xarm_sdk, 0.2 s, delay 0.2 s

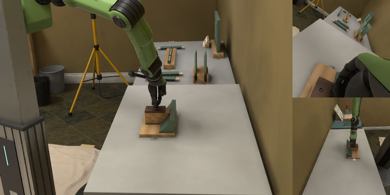R 290 -434 107, 1 0 -100, 96 29 1, 28, tips 15 24 124, 24 68 126, 7 67 125, -10 40 65. Base. Camera -1076 -1287 771, 78 51 -37, 53 -84 -5
arm.set_servo_cartesian([290.2, -433.8, 106.6, 179.6, 0.3, 107.0])
arm.set_gripper_position(250)
arm.move_thumb(15.0, 24.4, 124.1)
arm.move_index(23.9, 68.0, 125.6)
arm.move_middle(6.6, 67.3, 125.2)
arm.move_ring(-9.9, 40.2, 65.0)
base.move(0.0, 0.0, 0.0)

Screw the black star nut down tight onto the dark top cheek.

arm.set_servo_cartesian([290.6, -433.7, 104.8, 182.0, 0.1, 93.0])
arm.set_gripper_position(112)
arm.move_thumb(16.0, 34.2, 122.3)
arm.move_index(23.2, 61.1, 124.3)
arm.move_middle(5.6, 62.3, 123.2)
arm.move_ring(-9.9, 40.2, 60.7)
